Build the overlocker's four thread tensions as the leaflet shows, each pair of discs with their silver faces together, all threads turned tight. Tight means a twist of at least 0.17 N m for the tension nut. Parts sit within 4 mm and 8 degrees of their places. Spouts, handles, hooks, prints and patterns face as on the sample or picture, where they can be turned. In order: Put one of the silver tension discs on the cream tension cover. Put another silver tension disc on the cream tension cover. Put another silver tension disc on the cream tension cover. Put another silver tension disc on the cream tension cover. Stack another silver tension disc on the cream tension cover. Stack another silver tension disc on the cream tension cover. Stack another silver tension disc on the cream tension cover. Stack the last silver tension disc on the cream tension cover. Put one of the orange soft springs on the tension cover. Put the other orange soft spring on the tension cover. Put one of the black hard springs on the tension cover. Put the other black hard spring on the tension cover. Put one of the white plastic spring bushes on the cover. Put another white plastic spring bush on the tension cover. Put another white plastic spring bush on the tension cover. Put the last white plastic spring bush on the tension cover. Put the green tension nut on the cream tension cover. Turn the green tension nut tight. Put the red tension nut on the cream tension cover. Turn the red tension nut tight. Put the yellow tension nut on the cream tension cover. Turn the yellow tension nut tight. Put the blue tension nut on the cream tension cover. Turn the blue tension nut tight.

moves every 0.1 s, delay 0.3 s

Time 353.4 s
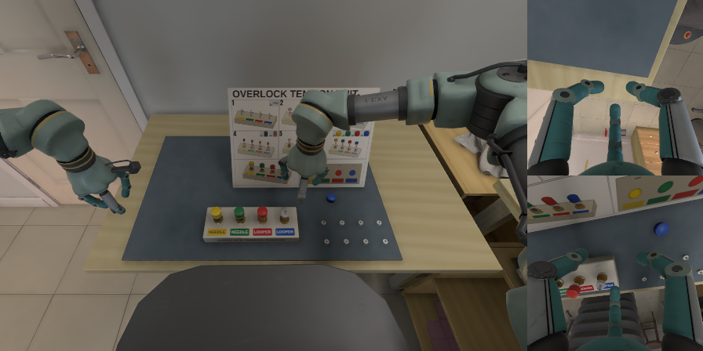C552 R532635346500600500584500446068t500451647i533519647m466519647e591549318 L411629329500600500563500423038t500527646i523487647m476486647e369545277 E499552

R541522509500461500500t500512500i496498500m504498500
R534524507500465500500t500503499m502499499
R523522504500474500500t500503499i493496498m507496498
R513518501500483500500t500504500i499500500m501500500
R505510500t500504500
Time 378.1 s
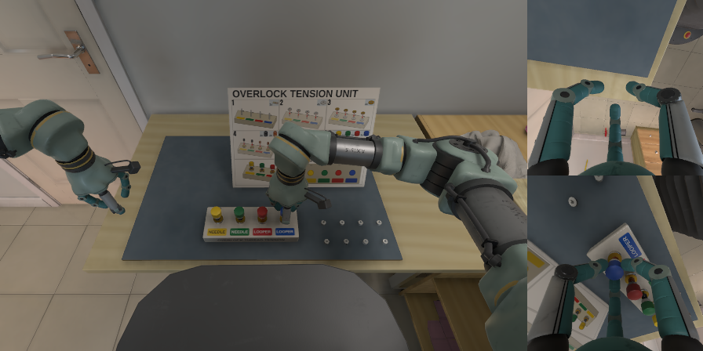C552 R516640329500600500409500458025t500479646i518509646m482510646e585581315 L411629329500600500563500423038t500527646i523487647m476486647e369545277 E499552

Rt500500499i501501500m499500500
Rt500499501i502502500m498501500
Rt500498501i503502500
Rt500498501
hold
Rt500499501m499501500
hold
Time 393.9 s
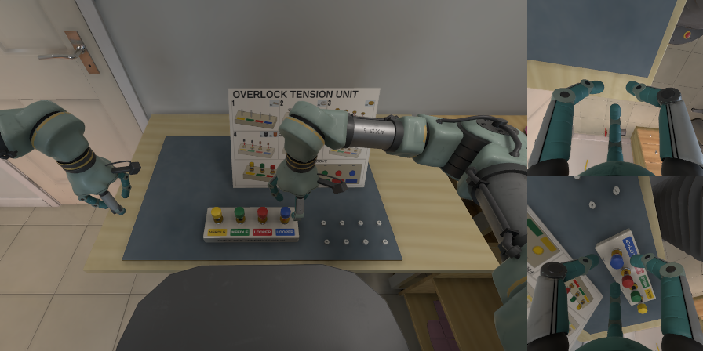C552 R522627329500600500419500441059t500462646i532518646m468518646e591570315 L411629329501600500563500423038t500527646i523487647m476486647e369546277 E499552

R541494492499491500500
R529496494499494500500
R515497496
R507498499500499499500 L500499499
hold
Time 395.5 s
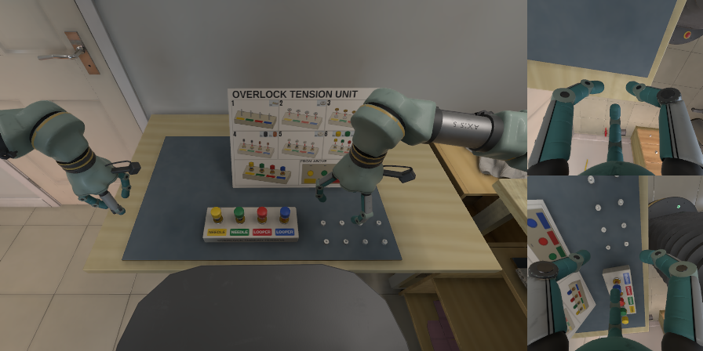C552 R549620324500600500434500425080t500452646i541524646m459524646e615561302 L411629329500600500563500423038t500527646i523487647m476486647e368546277 E499552

done
